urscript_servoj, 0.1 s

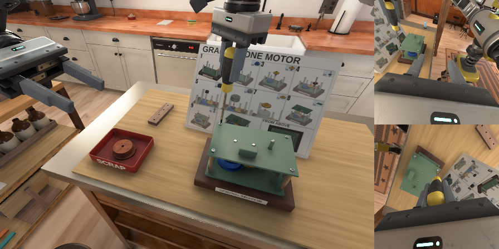R joints 113 -8 -97 42 -66 100 95, 507 54 290, -3 2 -100, 69 72 0, 29. L joints 105 98 -92 114 159 -80 107, 303 266 314, -1 -94 -35, -100 1 0, 59. Torso joints 490. Base. Head 18 41. Camera 120 26 461, 72 24 -66, 31 -95 0
servoj([1.9635, -0.1471, -1.6927, 0.7353, -1.1436, 1.7395, 1.6639]) # right
rq_move(188) # right
servoj([1.8245, 1.7148, -1.6070, 1.9913, 2.7792, -1.3940, 1.8695]) # left
rq_move(119) # left
set_torso([0.490])
set_base([0.000, 0.000, 0.0000])
set_head([0.3175, 0.7153])

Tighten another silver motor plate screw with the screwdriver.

servoj([1.9473, -0.1648, -1.6577, 0.7039, -1.1864, 1.7733, 1.1343]) # right
rq_move(211) # right
servoj([1.8242, 1.7154, -1.6072, 1.9922, 2.7791, -1.3937, 1.8692]) # left
set_base([0.000, 0.000, 0.0003])
